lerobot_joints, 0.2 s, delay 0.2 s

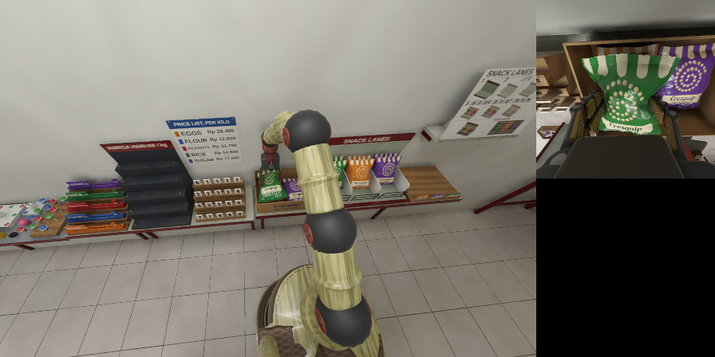R joints -9 46 1 89 3 54 8, 648 113 968, -18 1 -98, 0 -100 -1, 80. Torso joints 307. Base. Head -6 53. Camera 55 186 1790, 60 -6 -80, -10 -100 0
{"j1.pos": -9.3, "j2.pos": 46.0, "j3.pos": 1.3, "j4.pos": 88.8, "j5.pos": 2.8, "j6.pos": 53.9, "j7.pos": 7.6, "grip.pos": 61, "t1.pos": 306.9, "forward.pos": 0.0, "left.pos": 0.0, "turn_left.pos": 0.0, "pan.pos": -5.7, "tilt.pos": 52.8}

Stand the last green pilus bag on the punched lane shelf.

{"j1.pos": -7.1, "j2.pos": 35.8, "j3.pos": 0.6, "j4.pos": 94.5, "j5.pos": 3.9, "j6.pos": 54.8, "j7.pos": 5.3, "grip.pos": 62, "t1.pos": 307.0, "forward.pos": -0.1, "left.pos": 0.2, "turn_left.pos": 0.0, "pan.pos": -5.7, "tilt.pos": 52.8}
